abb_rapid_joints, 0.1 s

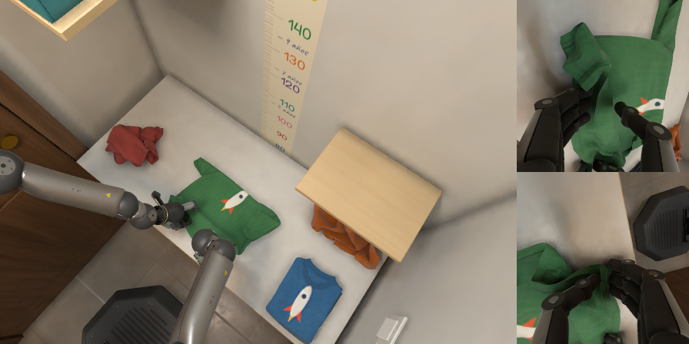R joints 40 8 -48 42 -61 -50 -76, 541 -103 17, -3 1 -100, -98 21 3, 11, tips 0 -12 141, 23 16 145, 0 16 145, -23 15 145. L joints 64 13 -123 67 -21 -26 -58, 597 53 31, 45 -15 -88, 84 -27 47, 33, tips 0 27 145, 23 -24 146, 0 -25 146, -23 -25 146. Torso joints 935. Base. Camera 523 -301 1176, 28 21 -94, 62 -79 1
T_ROB_R: MoveAbsJ [39.7,7.6,-48.1,42.5,-61.5,-50.0,-75.8], vmax, fine, tool0;
T_ROB_R: g_MoveTo 10.7;
T_ROB_R: Set_thumb [0.0,-12.1,141.2];
T_ROB_R: Set_index [23.0,15.9,145.0];
T_ROB_R: Set_middle [0.0,16.3,144.9];
T_ROB_R: Set_ring [-23.0,15.3,145.2];
T_ROB_L: MoveAbsJ [64.5,13.2,-123.0,66.6,-21.1,-25.5,-58.2], vmax, fine, tool0;
T_ROB_L: g_MoveTo 33.4;
T_ROB_L: Set_thumb [0.0,26.6,145.0];
T_ROB_L: Set_index [23.0,-23.7,146.0];
T_ROB_L: Set_middle [0.0,-24.5,146.1];
T_ROB_L: Set_ring [-23.0,-25.2,146.4];
Set_torso [935.5];
Set_base [0.0,0.0,0.0];

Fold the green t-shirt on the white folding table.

T_ROB_R: MoveAbsJ [40.1,7.4,-48.1,41.4,-61.2,-49.7,-76.4], vmax, fine, tool0;
T_ROB_R: g_MoveTo 3.0;
T_ROB_R: Set_thumb [0.0,-8.1,140.7];
T_ROB_R: Set_index [23.0,12.8,144.3];
T_ROB_R: Set_middle [0.0,12.7,144.1];
T_ROB_R: Set_ring [-23.0,11.3,144.7];
T_ROB_L: MoveAbsJ [64.2,13.2,-123.1,66.1,-20.6,-25.1,-58.4], vmax, fine, tool0;
T_ROB_L: g_MoveTo 37.9;
T_ROB_L: Set_thumb [0.0,26.7,144.9];
T_ROB_L: Set_index [23.0,-31.3,148.0];
T_ROB_L: Set_middle [0.0,-29.2,147.6];
T_ROB_L: Set_ring [-23.0,-25.4,146.4];
Set_base [-0.1,0.0,0.0];
